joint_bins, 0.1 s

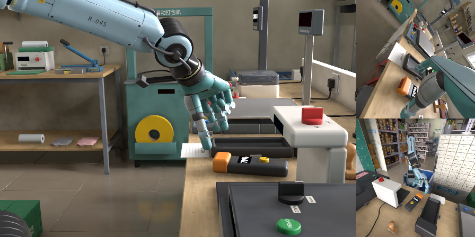R joints -32 -24 22 113 29 31 -69, 639 300 974, 32 -4 -95, 26 97 5, 114, tips 18 -13 147, 28 124 148, 8 125 149, -11 47 79, -25 47 71. Camera 608 -600 1229, -6 97 -23, 100 5 -2

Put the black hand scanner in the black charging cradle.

127 130 128 127 127 128 127 255 128 128 128 128 128 128 128 128 128 128 128 128 128 128 128
